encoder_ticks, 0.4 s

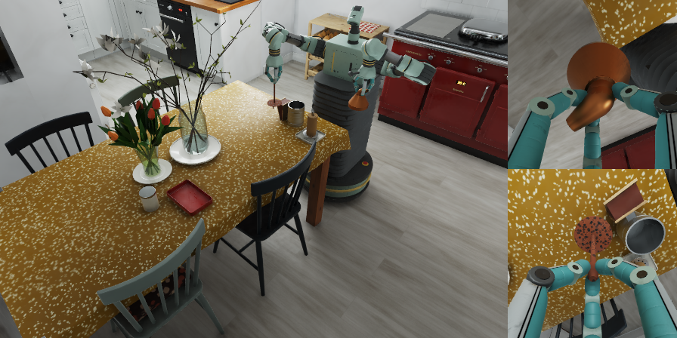R joints 119 28 -99 75 -111 126 73, 546 -180 289, 0 1 -100, -34 94 1, 8, tips 0 -11 146, 11 6 146, -10 6 146. L joints 117 55 -80 119 -113 140 -78, 359 262 284, 0 0 -100, -10 -100 0, 22, tips 0 33 145, 11 -6 146, -9 -5 145. Torso joints 246. Base. Camera 2003 953 1205, -57 -51 -65, -65 76 -2
3399,2366,923,2900,786,3479,2880,8,0,-11,146,11,6,146,-10,6,146,3382,2672,1136,3405,763,3638,1160,22,0,33,145,11,-6,146,-9,-5,145,246,0,0,2048

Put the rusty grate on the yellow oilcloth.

3285,2406,924,2913,753,3368,2906,0,0,-6,143,3,2,142,-3,1,141,3383,2672,1137,3406,764,3638,1160,7,0,3,131,-17,19,119,15,13,125,246,0,0,2048
